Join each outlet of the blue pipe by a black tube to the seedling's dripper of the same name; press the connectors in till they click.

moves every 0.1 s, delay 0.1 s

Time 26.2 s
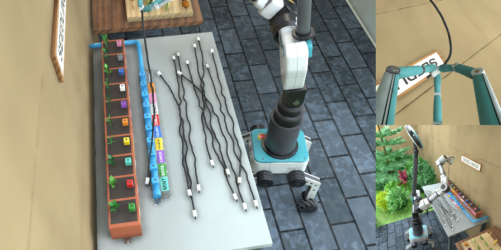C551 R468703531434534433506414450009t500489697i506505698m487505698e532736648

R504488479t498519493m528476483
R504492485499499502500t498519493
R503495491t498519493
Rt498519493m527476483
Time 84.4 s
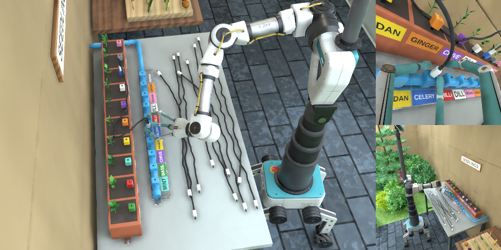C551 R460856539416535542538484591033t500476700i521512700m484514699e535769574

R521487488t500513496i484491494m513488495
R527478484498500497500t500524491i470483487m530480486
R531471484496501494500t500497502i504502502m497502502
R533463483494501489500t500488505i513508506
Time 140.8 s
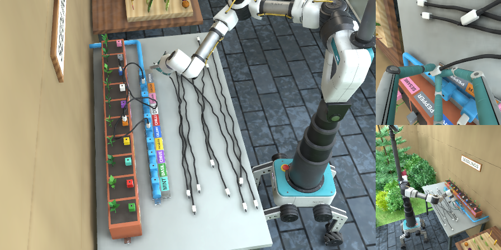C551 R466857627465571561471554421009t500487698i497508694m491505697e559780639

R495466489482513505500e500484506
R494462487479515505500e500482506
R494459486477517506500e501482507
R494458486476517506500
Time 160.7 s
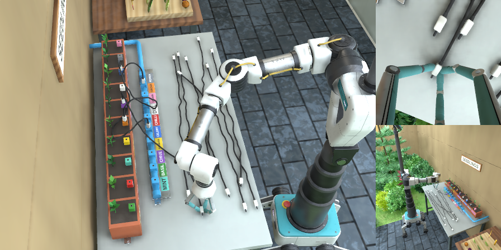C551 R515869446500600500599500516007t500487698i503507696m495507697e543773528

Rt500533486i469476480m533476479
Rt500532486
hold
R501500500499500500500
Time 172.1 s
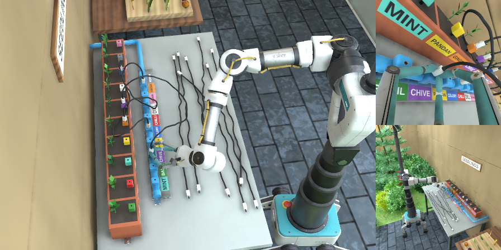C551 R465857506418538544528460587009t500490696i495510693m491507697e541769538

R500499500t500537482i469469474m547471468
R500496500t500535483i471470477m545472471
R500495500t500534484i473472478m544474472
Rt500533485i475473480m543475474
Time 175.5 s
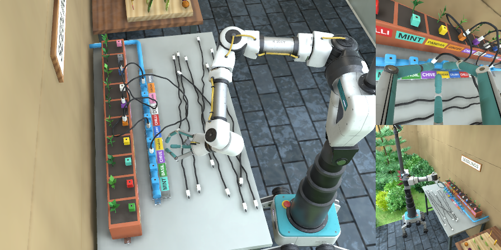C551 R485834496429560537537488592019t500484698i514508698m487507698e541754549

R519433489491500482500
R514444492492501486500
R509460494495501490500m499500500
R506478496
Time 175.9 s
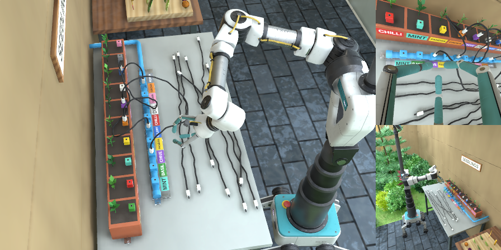C551 R492813492443576530535490593027t500480700i517510700m483510700e543742557

R502490498499500498500
hold
hold
hold
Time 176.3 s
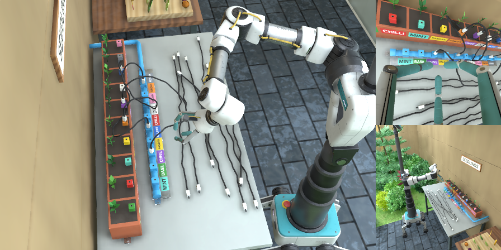C551 R493810492445579529535490593027t500480700i517510700m483510700e544739558

hold
hold
R501500498
hold
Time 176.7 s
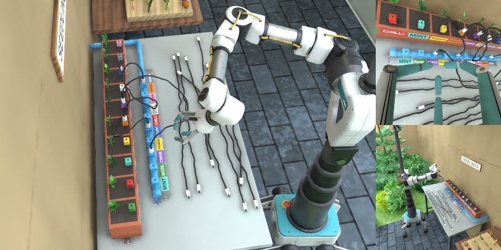C551 R493810492445579529535490593027t500480700i517510700m483510700e544739558

hold
R501500499
hold
hold
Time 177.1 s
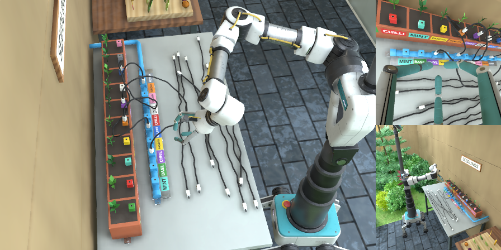C551 R493810491445579529535490593027t500480700i517510700m483510700e544739558

hold
B497504500
B488512500
B477524500
B469532501
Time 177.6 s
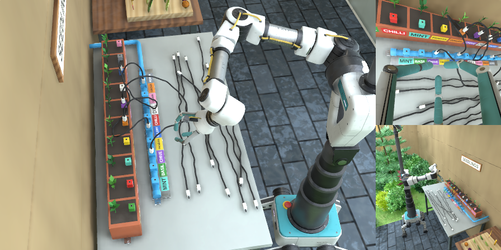C551 R493810491445579529535491593027t500480700i517510700m483510700e546740556

B467534501
B471529500
B481518500
hold
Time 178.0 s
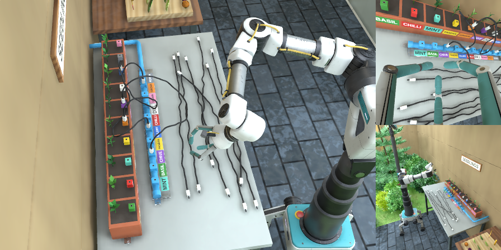C551 R508810474445578529535490593027t500480700i517510700m483510700e559739540

hold
hold
hold
hold
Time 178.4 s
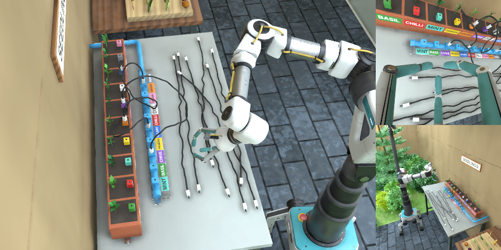C551 R509810475445579529535490593027t500480700i517510700m483510700e561740542

hold
hold
hold
hold
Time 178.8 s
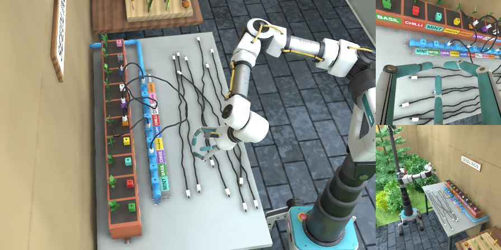C551 R510810474445579529535490593027t500480700i517510700m483510700e560740541

hold
hold
R505499497498502499500
R511499493495504498500
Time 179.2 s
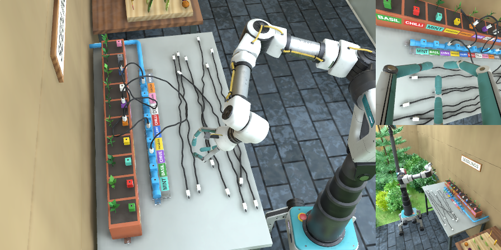C551 R510810474445579529535490593027t500480700i517510700m483510700e560740541

R520498488491508497500
R528498483488512496500
R535498479485516494500
R540500476482519492500e498506495
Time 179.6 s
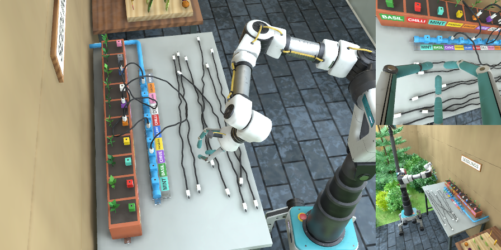C551 R514810472449582526540496591027t500480700i517510700m483510700e560741540

R542504475482522490500e499502495
R543510475482523490500
R542518475484524489500
R541526475485524489500
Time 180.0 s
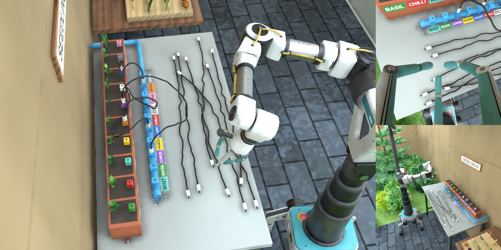C551 R531812462465592517564510576027t500480700i517510700m483510700e560742538

R539533476487525489500
R539538477488525488500
R537542477489525488500
R534544479490525488500
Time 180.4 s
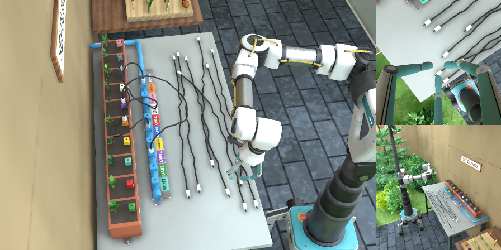C551 R546823453482598509585511551027t500480700i517510700m483510700e558753535

R528547483492522490500
R522550487494518492500
R514549492496513494500
R508545495498508496500
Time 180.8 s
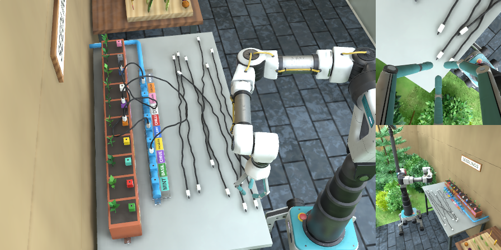C551 R556838447495600503596504528027t500480700i517510700m483510700e558768534

R503534498499504498500
R502523499
R501512499
hold
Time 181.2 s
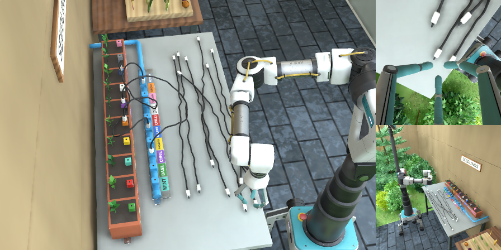C551 R559853446500600500598500518027t500480700i517510700m483510700e559776534

hold
hold
hold
R501497499e500494501
R501491499e498484501
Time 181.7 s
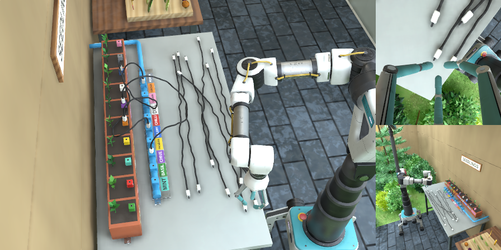C551 R559855446500600500598500518027t500480700i517510700m483510700e559777534

R502484498e496469500
R502479498e496459499
R501475499500501500500e497450498
R501475500e499449499
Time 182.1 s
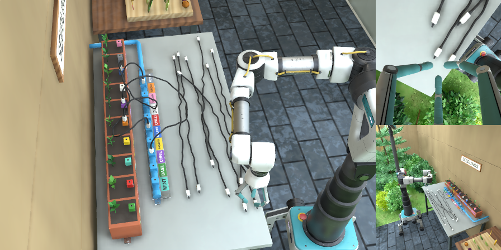C551 R559849445500600500598500518027t500480700i517510700m483510700e558768534

R501479500500502500500e501455499
R501485500e501471500
Re501485501
R501497500500501499500
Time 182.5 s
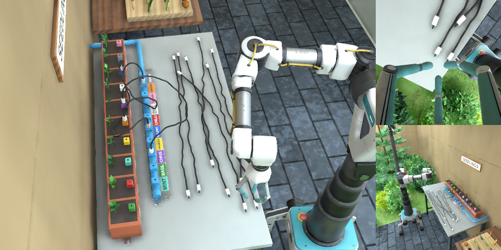C551 R559842446499600500599501516027t500480700i517510700m483510700e558752533

hold
hold
hold
R500506500
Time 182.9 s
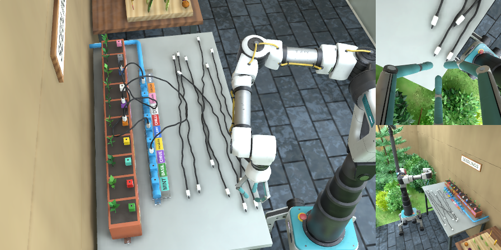C551 R559842446500600500599500515027t500480700i517510700m483510700e558751533

R499514501
R498524503
R497531504
R497535505
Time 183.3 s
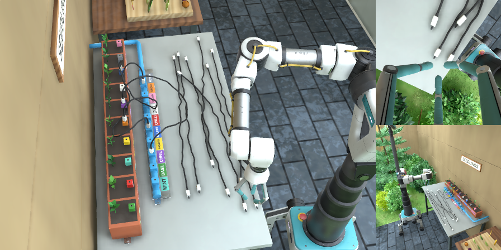C551 R558846447500600500599500515027t500480700i517510700m483510700e558753533

R496536505
R496536505
R497534504
R499529503
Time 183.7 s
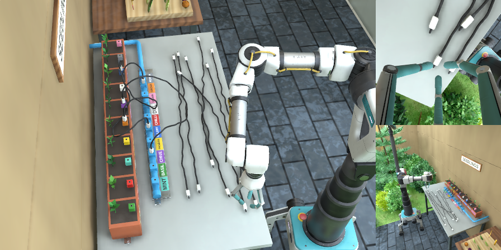C551 R557860449500600500599500516027t500480700i517510700m483510700e557760534

R499524501
R500517500
R501512499
R501506499
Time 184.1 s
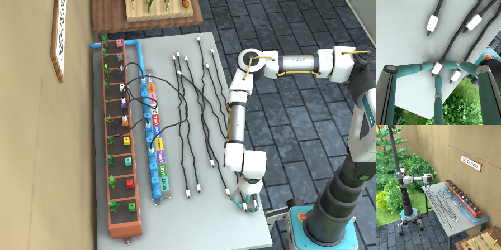C551 R556869450500600500599500515027t500480700i517510700m483510700e558766533

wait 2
R501500499
R500499499
R500498500i500501500
Rt500503500i498499500m502499500
R500499500t500505500i496498500m504497500
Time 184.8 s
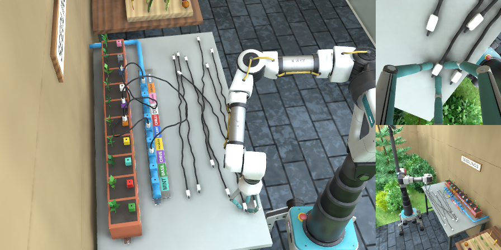C551 R556869450500600500599500516027t500480700i517510699m483510700e558767533

R501501499t500505500m504497500
Rt500505500i496498500m504497500
Rt500506498i492495497m508495497
Rt500519492i477486489m524486489
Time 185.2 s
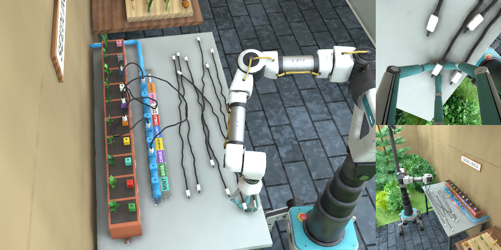C551 R556869450500600500599500515019t500485700i513509700m486508700e558767533

R501500500499500500500t500532485i465478480m537477479
R501500501493498499500t500536482i470476481m531476480
R500501503486497498500t500533484i469477480m532476479
R500502506480493498500t500532485
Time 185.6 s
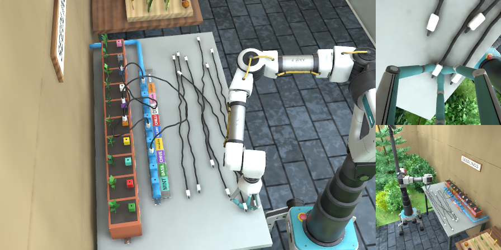C551 R556869449501600495599500517007t500488698i504508696m497508696e558767535

R500502506478490499500t500532486
R500502506478486501500e518521554
R500504505478483502500e521524551
R500505505477479505500
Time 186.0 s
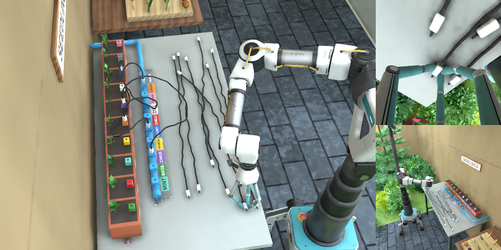C551 R556870450504595470596505529008t500488697i503509695m496508696e562773554

R499506504477476508500
R499507504476473512500
R500506504475471515500
R500507504475469519500
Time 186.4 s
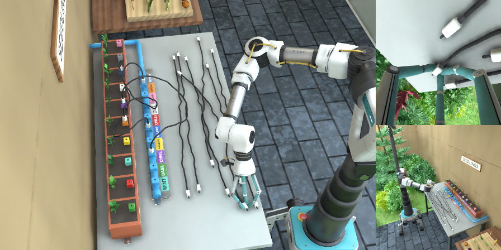C551 R556870450508584447582525552007t500488698i501508695m495508697e571783570

R499508504476470522500i472476482
R499506502483478518500i474476483
R500502500490488510500i479477485
R500492498i484478487m540481478
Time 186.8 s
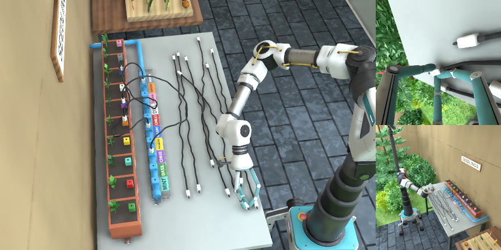C551 R556870451511571430554554564010t500487698i493507693m489504698e582797580

R500481497
R501471498i479477484
R502468498
R502477499
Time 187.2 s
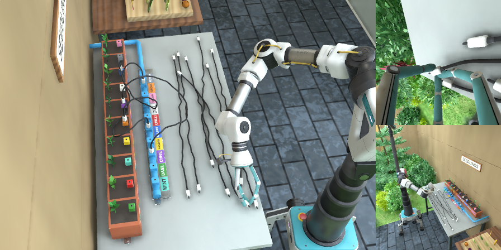C551 R556863450511569429552557564010t500487698i494508693m490505698e583796581

hold
R501496499
Rm540480477
hold
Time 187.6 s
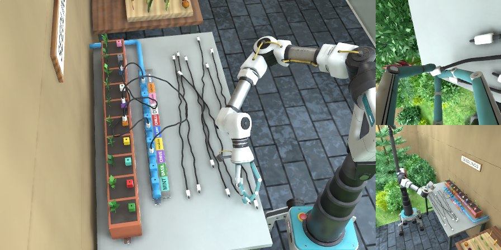C551 R556859450512569429552557564010t500487698i494508693m490505698e583793582

R501499499
R499494499501499502500
R497487498502498505500
R492475497504496510500t500531486m541481477
R488463496506493514500e485467497
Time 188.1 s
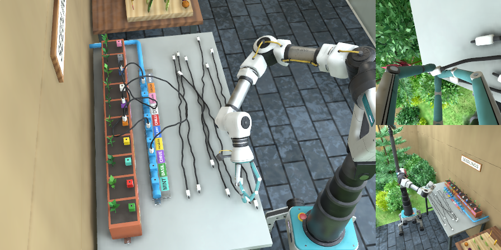C551 R555857450511570429551557565010t500487698i494508693m490505697e582792582

R484451495507491519500e482457495
R481443495508489522500
R480438494509489524500
R479436495510489524500
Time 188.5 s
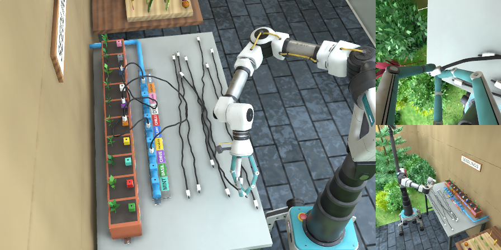C551 R549842450502576435531561573010t500487698i495508693m490505697e576778580

R478438494510489524500
R477441494510488524500m542482476
R470451494510488525500e491459485
R463462493510488525500
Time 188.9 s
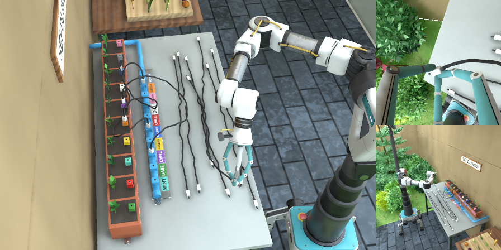C551 R541823449489581443507558581010t500487698i495508693m490505697e571761575

R452477492510488525500
R444488491509489526500
R438498491509488526500
R435503491510488527500
